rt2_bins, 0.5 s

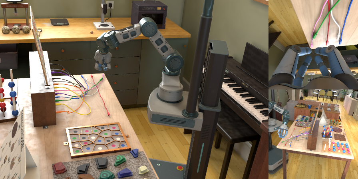R 523 -208 90, 15 -48 -86, 85 -38 36, 23, tips 0 -21 157, 21 0 157, 0 21 157, -21 0 157. Base. Camera 37 1670 925, 12 -88 -45, -98 -17 7

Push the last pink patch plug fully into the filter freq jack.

0 127 110 117 130 130 116 219 128 128 128 128 128 128 128 128 128 128 128 128 128 128 128
